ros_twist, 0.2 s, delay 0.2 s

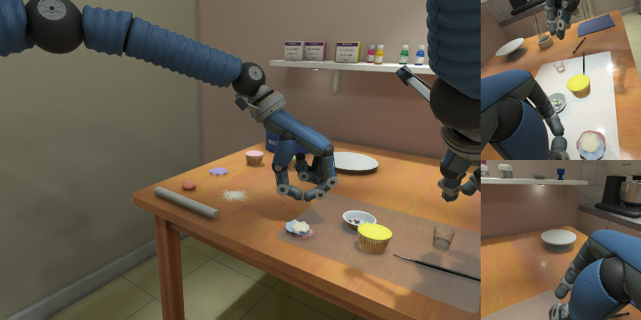R 821 -593 159, 45 27 -85, 70 -70 15, 2, tips 26 55 198, 29 95 200, 11 70 119, -18 65 106. L 774 -286 66, -12 -7 -99, -50 87 0, 0, tips 29 -61 176, 33 -89 178, 11 -71 107, -18 -67 95. Camera 88 -616 421, 75 57 -33, 61 -80 1

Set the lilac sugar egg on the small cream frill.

right_twist: {linear: {x: 0.000, y: 0.000, z: 0.000}, angular: {x: 0.00, y: 0.00, z: 0.00}}
right_gripper: {position: 0.002}
right_thumb: {thumb_x: 0.000, thumb_y: 0.000, thumb_z: 0.000}
right_index: {index_x: 0.000, index_y: 0.000, index_z: 0.000}
right_middle: {middle_x: 0.000, middle_y: 0.000, middle_z: 0.000}
right_ring: {ring_x: 0.000, ring_y: 0.000, ring_z: 0.000}
left_twist: {linear: {x: -0.084, y: -0.046, z: -0.079}, angular: {x: 0.00, y: 0.00, z: 0.00}}
left_gripper: {position: 0.000}
left_thumb: {thumb_x: 0.000, thumb_y: 0.000, thumb_z: 0.000}
left_index: {index_x: 0.000, index_y: 0.000, index_z: 0.000}
left_middle: {middle_x: 0.000, middle_y: 0.000, middle_z: 0.000}
left_ring: {ring_x: 0.000, ring_y: 0.000, ring_z: 0.000}
